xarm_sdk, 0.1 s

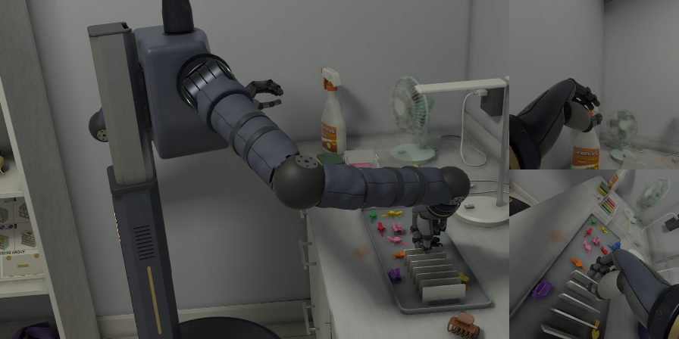R 458 -418 45, 0 0 -100, 25 97 0, 10, tips 15 34 124, 24 59 125, 6 59 125, -10 40 66, -22 39 59. L 354 242 231, 89 -43 -13, -32 -40 -86, 15, tips 15 -32 124, 21 -62 125, 4 -62 125, -13 -62 121, -28 -64 109. Base. Camera -164 -1438 753, 23 89 -39, 96 -28 -8
right.set_servo_cartesian([458.0, -418.3, 45.5, -179.8, 0.1, 165.5])
right.set_gripper_position(86)
right.move_thumb(15.2, 34.4, 124.4)
right.move_index(23.6, 59.2, 125.1)
right.move_middle(6.2, 59.0, 125.2)
right.move_ring(-10.2, 40.2, 66.1)
right.move_little(-21.5, 39.3, 59.4)
left.set_servo_cartesian([354.1, 241.9, 231.2, -98.9, -29.8, -111.3])
left.set_gripper_position(130)
left.move_thumb(14.6, -31.9, 123.8)
left.move_index(21.4, -61.5, 125.3)
left.move_middle(3.6, -61.7, 125.2)
left.move_ring(-12.6, -62.2, 121.2)
left.move_little(-27.6, -63.6, 109.4)
base.move(0.0, 0.0, 0.0)

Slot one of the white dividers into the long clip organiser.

right.set_servo_cartesian([457.9, -418.4, 45.4, -179.8, 0.0, 165.5])
right.set_gripper_position(71)
right.move_thumb(15.2, 36.3, 124.4)
right.move_index(23.6, 57.8, 125.1)
right.move_middle(6.2, 57.1, 125.3)
right.move_ring(-10.3, 40.2, 66.3)
right.move_little(-20.7, 39.5, 59.5)
left.move_thumb(15.2, -31.6, 124.1)
left.move_middle(3.7, -61.8, 125.2)
left.move_little(-27.5, -63.6, 109.4)
